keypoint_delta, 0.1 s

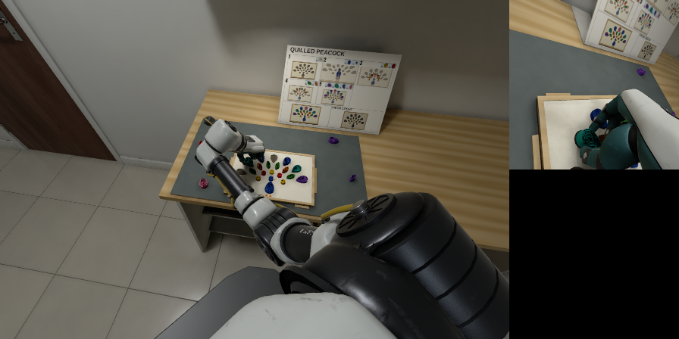R -13 657 544, 0 100 0, 76 0 65, 12, tips 15 26 124, 15 63 125, 6 44 69, -9 40 61, -21 40 56. Base. Head -40 52. Camera 700, 1 80 60, 100 -1 0

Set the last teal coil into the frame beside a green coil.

R501502500509500509491500492t500504499i500497499m500500500r500500500l500500500 B500500500
